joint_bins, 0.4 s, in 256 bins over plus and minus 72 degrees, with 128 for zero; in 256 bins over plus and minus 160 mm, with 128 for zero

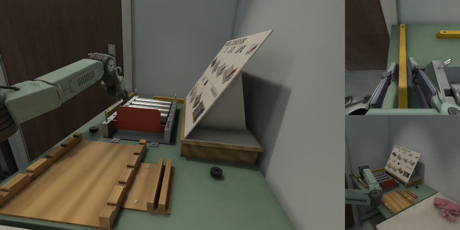R joints 36 79 -81 122 -89 59 -7, 596 341 30, -2 71 -71, 100 2 -1, 28. Torso joints 572. Base. Camera 932 -431 268, -10 93 -36, 99 13 7

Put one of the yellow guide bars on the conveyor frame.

128 127 127 128 127 128 128 60 128 128 128 128
